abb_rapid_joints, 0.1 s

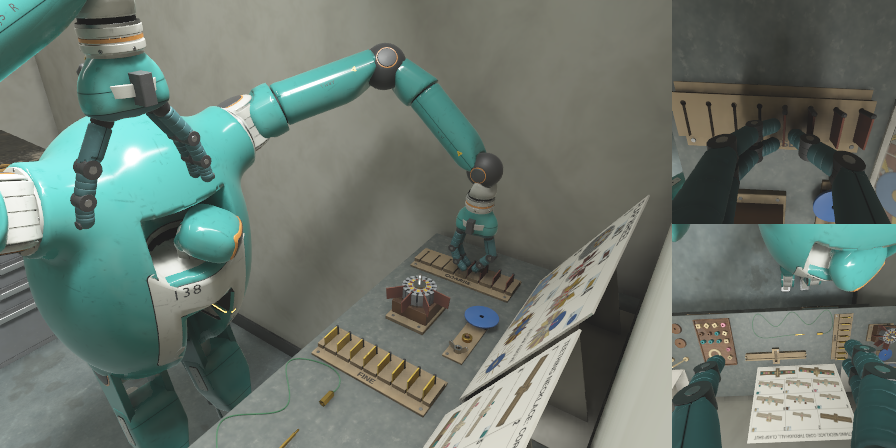R joints 119 63 -45 114 135 -115 5, 270 -140 436, 0 1 -100, 0 100 1, 126, tips 0 -75 146, 12 74 147, -12 74 147. L joints -65 137 35 82 -52 49 0, 420 508 39, -1 1 -100, 100 -2 -1, 8, tips 0 13 145, 12 -12 147, -12 -12 146. Torso joints 472. Base. Camera 742 -399 660, -54 69 -48, 79 61 -2
T_ROB_R: MoveAbsJ [118.7,63.0,-44.6,114.0,134.6,-115.2,4.8], vmax, fine, tool0;
T_ROB_R: g_MoveTo 126.1;
T_ROB_R: Set_thumb [0.0,-74.9,145.6];
T_ROB_R: Set_index [11.5,73.6,146.7];
T_ROB_R: Set_middle [-11.5,73.6,146.7];
T_ROB_L: MoveAbsJ [-64.9,136.9,35.2,81.5,-51.9,48.8,-0.2], vmax, fine, tool0;
T_ROB_L: g_MoveTo 7.7;
T_ROB_L: Set_thumb [0.0,12.9,145.2];
T_ROB_L: Set_index [11.5,-11.9,146.8];
T_ROB_L: Set_middle [-11.5,-11.8,146.2];
Set_torso [472.3];
Set_base [0.0,0.0,0.0];

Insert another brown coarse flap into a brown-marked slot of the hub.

T_ROB_L: MoveAbsJ [-64.8,136.9,35.2,81.6,-51.9,48.8,-0.2], vmax, fine, tool0;
T_ROB_L: g_MoveTo 1.9;
T_ROB_L: Set_thumb [0.0,8.9,145.2];
T_ROB_L: Set_index [11.5,-6.9,146.8];
T_ROB_L: Set_middle [-11.5,-7.8,146.2];
Set_base [-0.1,0.2,0.0];
